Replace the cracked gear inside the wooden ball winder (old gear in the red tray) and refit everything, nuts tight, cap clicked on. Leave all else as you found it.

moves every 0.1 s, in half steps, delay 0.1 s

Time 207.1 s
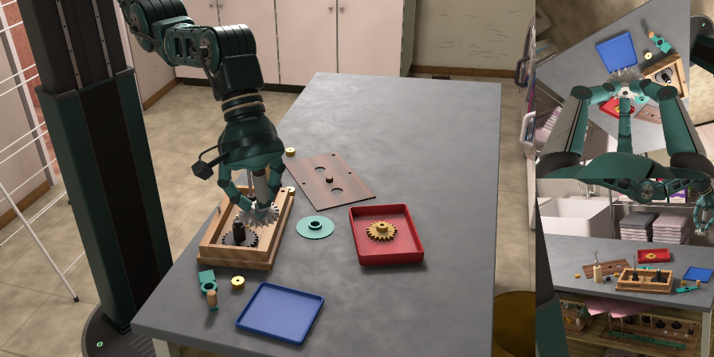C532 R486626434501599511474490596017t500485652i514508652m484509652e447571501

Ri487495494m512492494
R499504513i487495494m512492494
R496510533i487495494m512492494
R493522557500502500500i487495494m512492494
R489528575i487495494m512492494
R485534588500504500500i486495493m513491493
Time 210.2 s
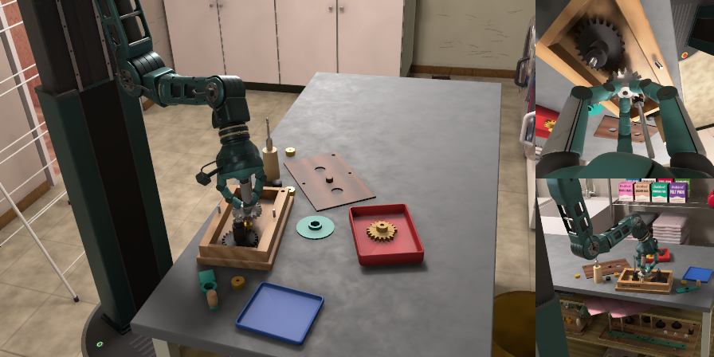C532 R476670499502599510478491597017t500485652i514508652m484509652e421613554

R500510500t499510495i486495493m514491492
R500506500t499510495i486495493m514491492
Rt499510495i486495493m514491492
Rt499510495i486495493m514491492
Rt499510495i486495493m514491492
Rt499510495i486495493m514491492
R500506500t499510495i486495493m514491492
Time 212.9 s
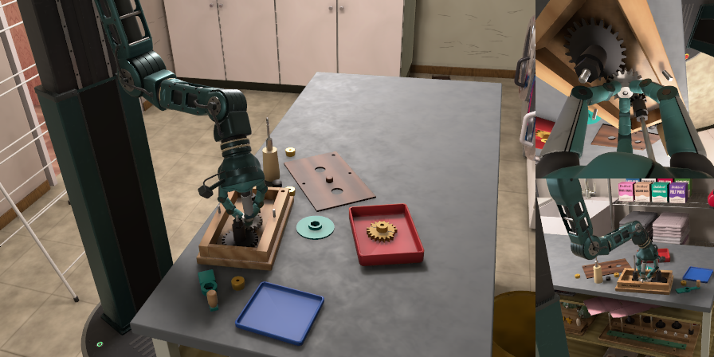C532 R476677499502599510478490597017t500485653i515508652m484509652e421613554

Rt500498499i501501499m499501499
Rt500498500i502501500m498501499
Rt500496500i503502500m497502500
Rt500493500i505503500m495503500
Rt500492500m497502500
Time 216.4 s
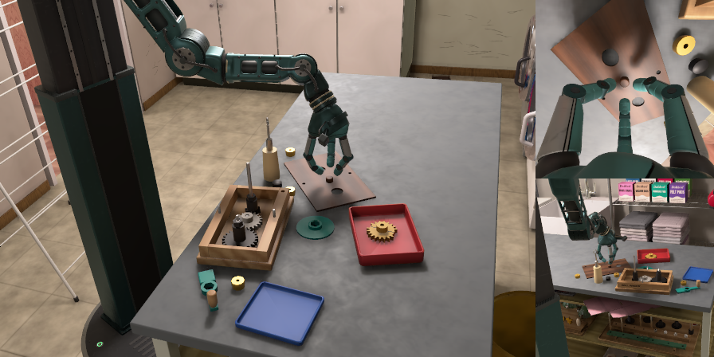C532 R524677544500600500426500567030t500476653i520512652m479512652e447606562

hold
hold
R501510499500502500500
R500520497
R499526499
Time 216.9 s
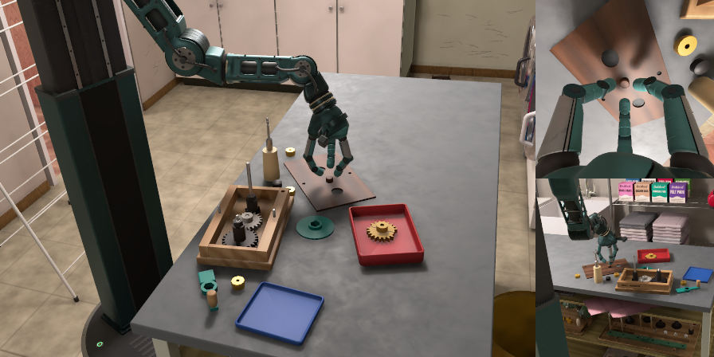C532 R524678544500600500427500568030t500476653i520512652m479512652e447606562

R500524500
R500518500
R500512500
hold
hold
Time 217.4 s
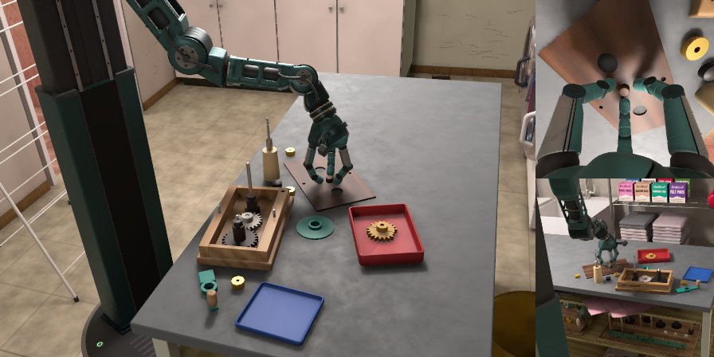C532 R524683544500600500427500568030t500476653i520512652m479512652e449605561

hold
Rt500505500i496498500m504498500
hold
Rt500505500i496498500m504497500
Rt500505500i496497500m505497500
Rt500505500i496498500
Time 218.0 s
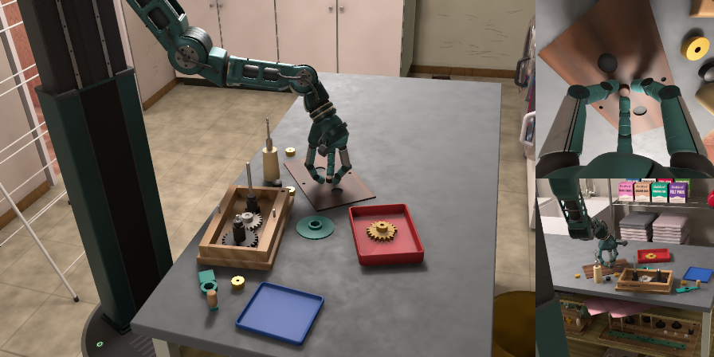C532 R524683544500600500427500568021t500482653i516509652m483510653e449605561

Rt500505500i496497500m505497500
Rt500501500i495497500m501500500
Ri495497500
Rt500507497i493496496m508495496
Rt500517492i483490488m520488488
Rt500520489i479488484m525486484
Ri479488485
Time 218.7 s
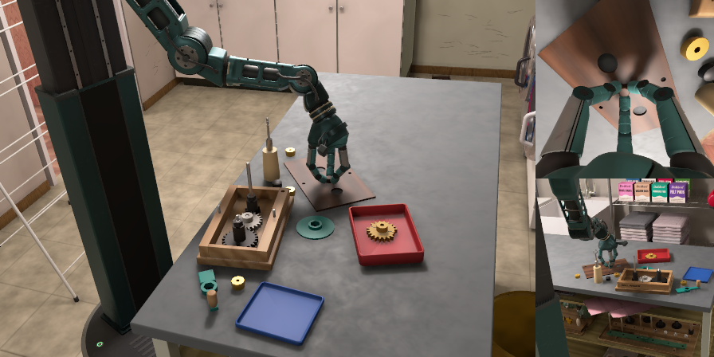C532 R524683544500600500427500568012t500486653i511507653m487508653e449605561

hold
hold
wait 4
R500488500
R501472499500502500500
R508452489500506500500
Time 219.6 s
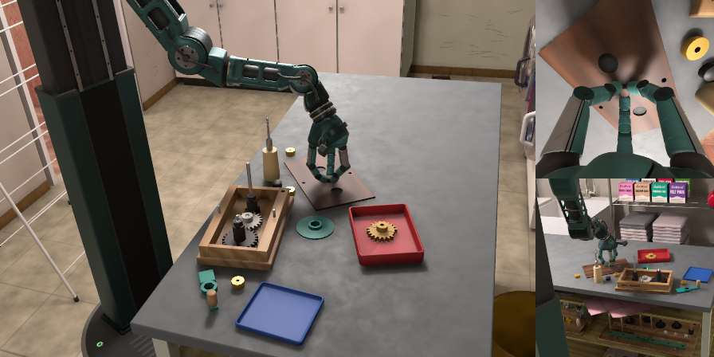C532 R524682544500600500427500568011t500487652i511506652m487508653e448605561

R517432477500510500500
R518414464500514500500t500520488i477487483m526484481
R512406456500516500500t500522487i474485480m529483478
R496408449499516501500t500524485i472484477m531481475
R479414444501516501500m531481475
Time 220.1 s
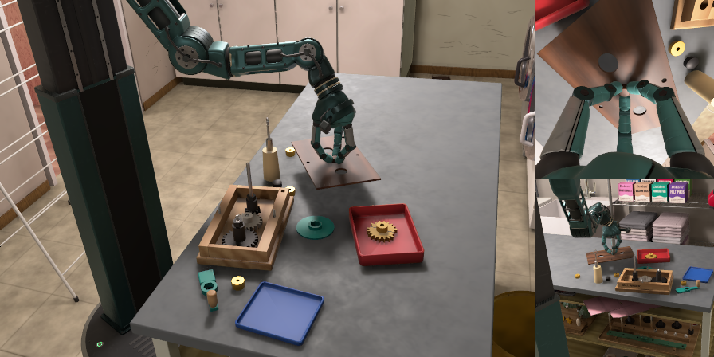C532 R527664537500600500434500575010t500487652i511506652m487508653e450604559

R455430440501516501500m531481475
R434446439500516500500m531481475
R420464439499518501500
R414472442499518501500
R411476442500516503500
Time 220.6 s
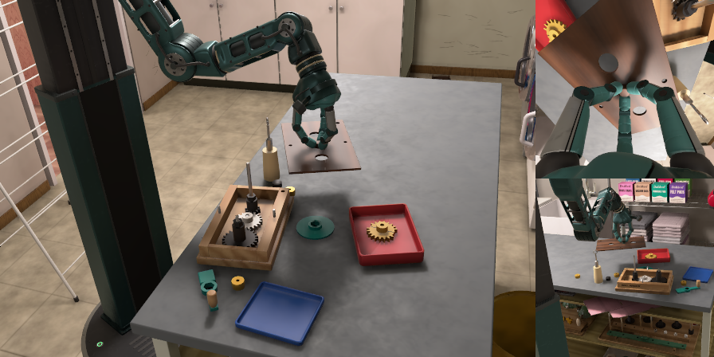C532 R515647522500600500446500584010t500487652i511506652m487507652e444607554

R411478442501516501500
R411478442500516500500
R411478442499516501500
R413482444499516501500
R417488445500516500500
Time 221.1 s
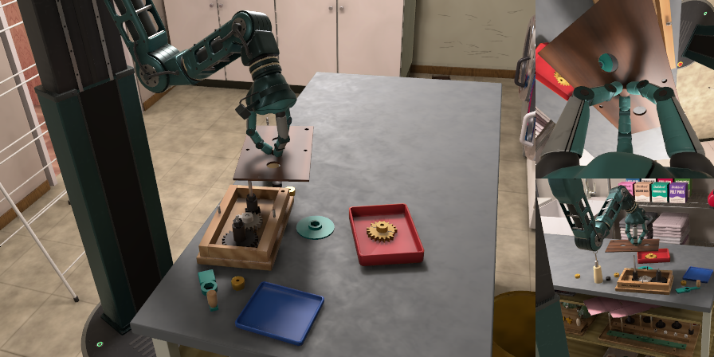C532 R491641506500600500459500591010t500487652i511506652m487507652e431611552

R430504455501514501500
R446524464500512503500
R471552481
R491574495t499524485i472485478m531481475
R499582501t499524485i472485478m531481475
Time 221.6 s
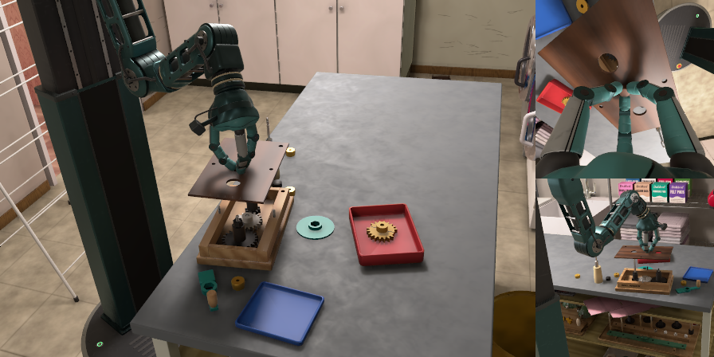C532 R475645495500600501470499595010t500487652i511506652m487507652e423613551

R500578503t499524485i472485478m531481475
R500562500t499524485i472485478m531481475
R500544500t499524485i472485478m531480475
R500522500t499524485i472485478m531480475
R500506500t499524485i472485478m531480475
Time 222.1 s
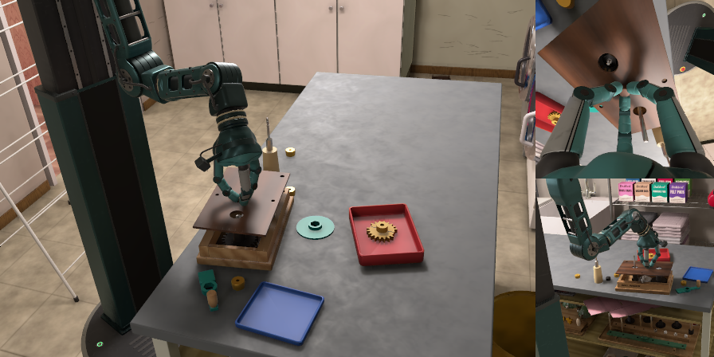C532 R475663495499600501470499595010t500487652i511506652m487507652e420614555

Rt499524485i472485478m531480475
Rt499524485i472485478m531480475
Rt499524485i472485478m531480475
Rt499524485i472485478m531480475
R500502500500500497500t499524485i472485478m531480474
R499506499501498493500t499524485i472485478m531480474
R497514500503498491500t499524485i472486478m531480474
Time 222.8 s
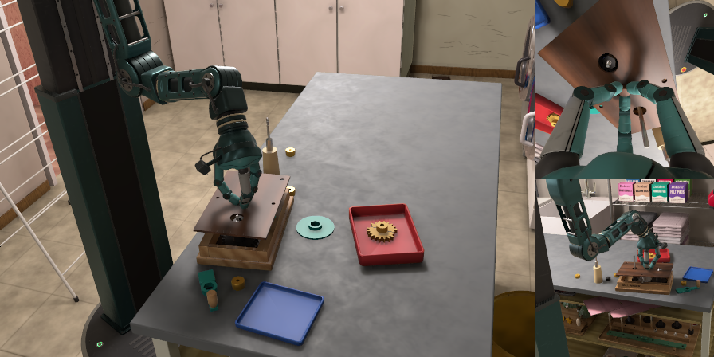C532 R475664495500600500470500595010t500487652i511506652m487507652e419614555

R497524500t499524485i472486478m531480475
R499530501t499524485i472486478m531480475
R500528500t499524485i472486478m531480474
R500522500t499524485i472486478m531480474
R500514500t499524485i472486478m531480474
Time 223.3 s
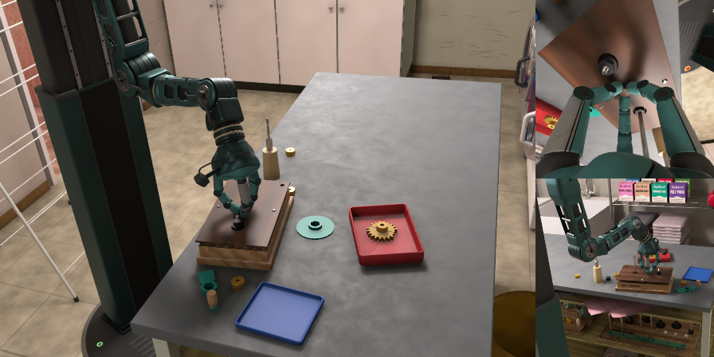C532 R474670495504600502469500595010t500487652i511506652m487507652e418614556

R500506500t499524485i471486478m531480474
R500502500t499524485i471486478m531480474
Rt499524485i471486478m531480474
Rt499524485i471486478m531480474
Rt499524485i471486478m531480474
R500500500t499513494i484492491m517489490
Rt500499500i499500500m501500500
Ri501500500m499500500
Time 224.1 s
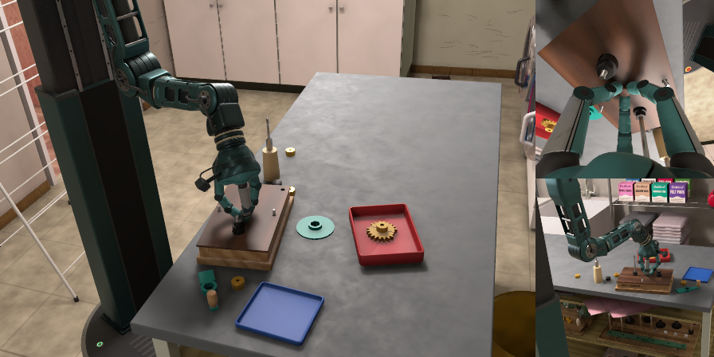C532 R474672495504600501469500595011t500487652i511506652m487508653e418614556

Rt500499500i501501500m499501500
Rt500499499i501501499m499501499
Rt500498499i502501499m498501499
Rt500491499i508505499m493504499
Rt500489500i509505501m492504500
Rt500492500m495503500
Rt500497501
